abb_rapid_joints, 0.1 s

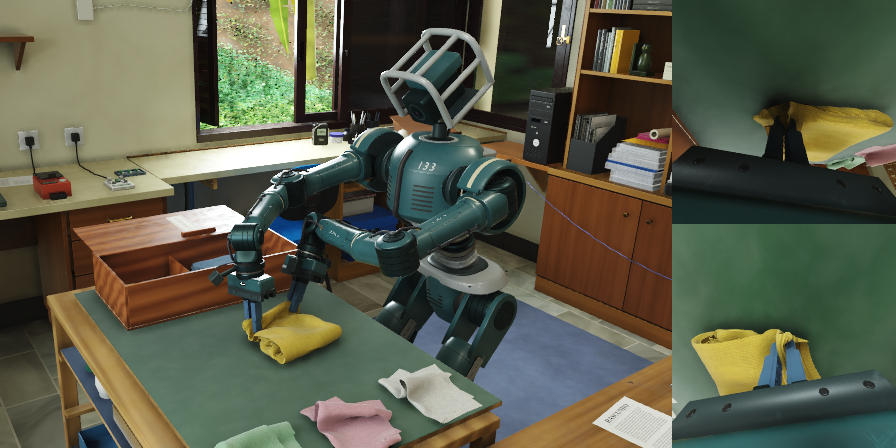R joints 81 -1 -88 44 88 -80 -150, 581 20 47, -1 14 -99, 24 -96 -14, 8. L joints 75 4 -95 96 45 -101 98, 454 -23 46, 49 22 -84, -15 98 16, 4. Torso joints 344. Base. Camera 1239 1235 764, -55 -77 -32, -82 58 3
T_ROB_R: MoveAbsJ [81.1,-0.9,-87.9,43.5,88.3,-79.9,-150.1], vmax, fine, tool0;
T_ROB_R: g_MoveTo 7.8;
T_ROB_L: MoveAbsJ [75.2,4.2,-94.8,96.3,45.5,-100.6,98.0], vmax, fine, tool0;
T_ROB_L: g_MoveTo 4.4;
Set_torso [343.6];
Set_base [0.0,0.0,0.0];

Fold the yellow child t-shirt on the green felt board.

T_ROB_R: g_MoveTo 29.8;
T_ROB_L: g_MoveTo 30.4;
